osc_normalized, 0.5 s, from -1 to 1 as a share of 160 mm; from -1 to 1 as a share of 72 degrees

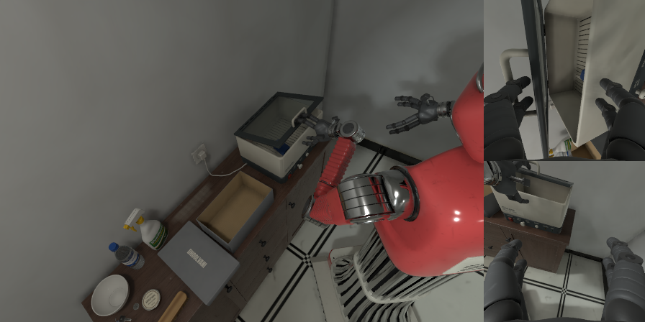R 501 -121 294, 56 66 -50, 82 -53 21, 126, tips 18 -74 147, 18 74 146, -18 74 147, -18 -74 147. L 550 254 253, 64 64 -42, -30 -29 -91, 108, tips 18 63 147, 18 -61 147, -18 -61 147, -18 63 147. Camera -257 468 1103, 63 7 -78, -9 -98 -16

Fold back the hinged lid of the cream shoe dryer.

[0.000, 0.000, 0.000, 0.000, 0.000, 0.000, -1.00, 0.000, 0.000, 0.000, 0.000, 0.000, 0.000, 0.000, 0.000, 0.000, 0.000, 0.000, 0.000, 0.248, 0.250, 0.575, -0.070, 0.069, 0.003, -0.78, 0.000, 0.000, 0.000, 0.000, -0.008, -0.001, 0.000, 0.000, 0.000, 0.000, 0.000, 0.000]
